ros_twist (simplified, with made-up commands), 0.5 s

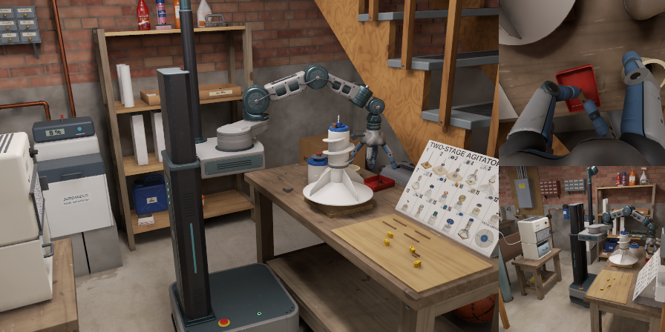R 676 -48 102, -1 0 -100, 75 66 -1, 16, tips 0 -18 157, 98 0 155, 0 17 157, -97 0 155. Base. Camera -402 -1599 712, 29 90 -31, 95 -32 -5

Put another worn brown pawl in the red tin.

twist: {linear: {x: 0.022, y: 0.001, z: -0.066}, angular: {x: 0.01, y: 0.01, z: 0.04}}
gripper: {position: 0.002}
thumb: {thumb_x: 0.000, thumb_y: 0.000, thumb_z: 0.000}
index: {index_x: 0.000, index_y: 0.000, index_z: 0.000}
middle: {middle_x: 0.000, middle_y: 0.000, middle_z: 0.000}
ring: {ring_x: 0.000, ring_y: 0.000, ring_z: 0.000}
cmd_vel: {linear: {x: 0.000, y: 0.000}, angular: {z: 0.000}}
